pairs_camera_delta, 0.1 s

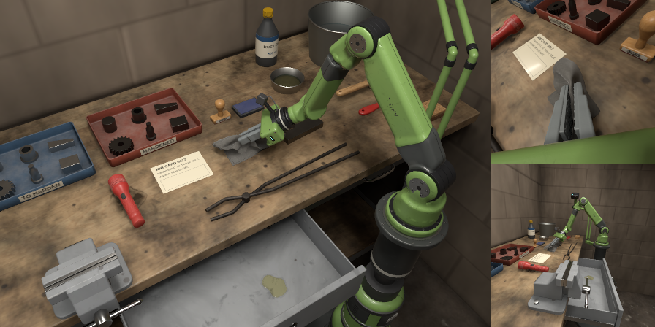R -19 -65 1213, -82 35 45, 7 -72 69, 6. Camera 1772, 0 -69 -72

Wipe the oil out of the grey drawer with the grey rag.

position x=+0 y=-28 z=-30 grip=-1
